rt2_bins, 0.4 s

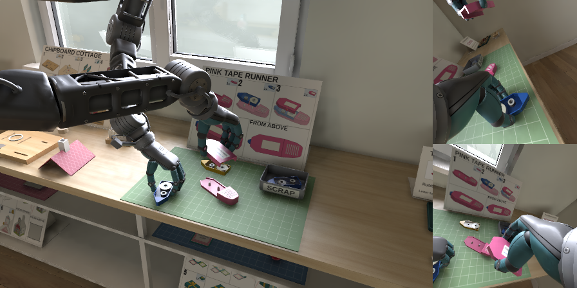R 325 -56 204, -9 6 -99, 47 88 1, 45, tips 15 14 124, 21 74 125, 4 74 125, -12 73 122. L 164 -37 20, 2 -10 -99, -98 -19 0, 41, tips 16 -16 125, 21 -72 126, 4 -72 126, -13 -72 122. Base. Camera 572 -697 593, -31 82 -48, 93 37 2

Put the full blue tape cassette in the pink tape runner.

0 128 128 128 128 128 128 175 128 128 128 128 128 128 128 128 128 128 128 128 131 130 147 128 127 109 194 128 116 126 128 135 127 128 129 127 128 130 128 128 128 128
